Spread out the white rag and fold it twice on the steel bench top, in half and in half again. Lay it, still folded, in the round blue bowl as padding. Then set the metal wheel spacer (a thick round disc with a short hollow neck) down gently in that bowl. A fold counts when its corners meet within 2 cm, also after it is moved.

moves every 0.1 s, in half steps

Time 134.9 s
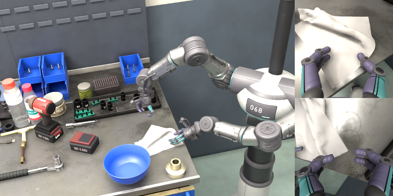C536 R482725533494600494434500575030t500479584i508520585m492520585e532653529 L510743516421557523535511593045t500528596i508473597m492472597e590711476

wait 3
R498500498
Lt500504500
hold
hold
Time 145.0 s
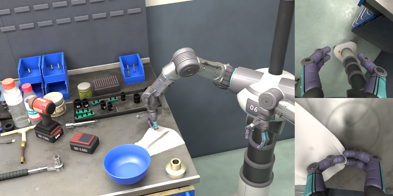C536 R489747536501600498459503591000t500495581i508505583m492505583e524662527 L578713473477597488441495580045t500529596i508473597m492472597e630685445

R504496499500496500500t500503500m500498500
R511478494502486502500t500503499
R519460489502474502500i500496499m500497499
R524452482502468502500t500504498
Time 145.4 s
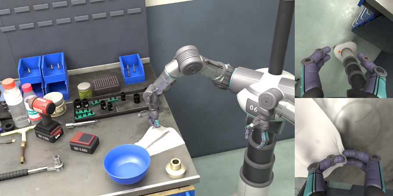C536 R492743535501600499450501587000t500496582i508505584m492504583e527659526 L578713473477597488441495580045t500529596i508473597m492472597e630685445

R527454476505468503500m500497499
R533462462507468507500i500496498m500497499
R537470450509470509500
R538476445509472509500i500495498
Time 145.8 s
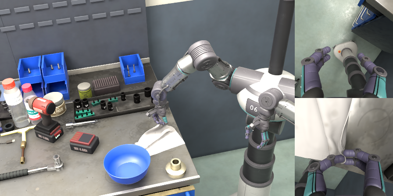C536 R498735527496600503431495572000t500496582i508505584m492504584e540653521 L578713473477597488441495580045t500529596i508473597m492472597e630685445

R538484447510472511500
R543502455512472514500
R545520465513476516500m500497498
R542530471513480516500
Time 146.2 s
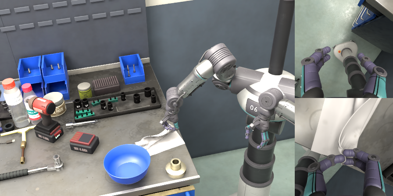C536 R507735517485598510419481556000t500496583i508504585m492503584e553654513 L578713473477597488441495580045t500529596i508473597m492472597e630685445

R539534476511482517500e538516474
R533536479508486515500e527518478
R525532480506492513500e521520478
R514520488503496508500i500495497
